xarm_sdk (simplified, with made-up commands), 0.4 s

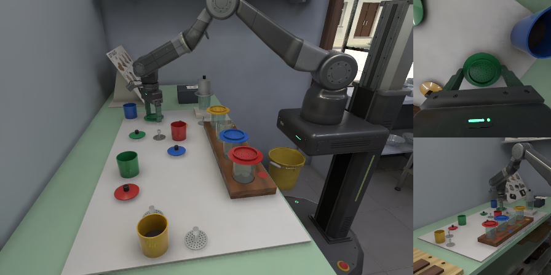R 696 -257 23, 0 0 -100, 50 -87 0, 86. Base. Camera 620 716 409, -15 -87 -46, -99 16 1
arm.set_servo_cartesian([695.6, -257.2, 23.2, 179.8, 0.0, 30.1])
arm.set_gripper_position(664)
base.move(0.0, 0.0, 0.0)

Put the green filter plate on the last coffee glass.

arm.set_servo_cartesian([694.0, -254.8, 41.5, 179.6, 0.1, 30.1])
arm.set_gripper_position(587)
